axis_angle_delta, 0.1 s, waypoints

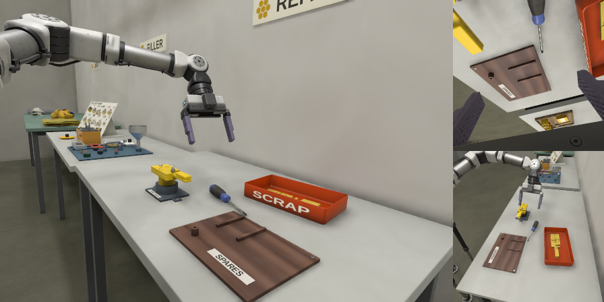R 756 28 181, -17 -50 -85, 94 -33 0, 110. Base. Camera 237 -450 285, 76 62 -19, 64 -77 4

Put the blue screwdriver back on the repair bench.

done
